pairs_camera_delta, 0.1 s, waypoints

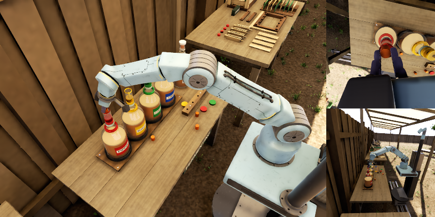R -252 5 944, -31 59 75, 19 -73 66, 21. Base. Camera 1050, -3 -67 -74

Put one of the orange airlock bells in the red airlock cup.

position x=+0 y=+3 z=+4 rotation rx=-0.6 ry=+0.0 rz=-0.1 grip=-5 | base forward=+0 left=+0 turn_left=+0.0
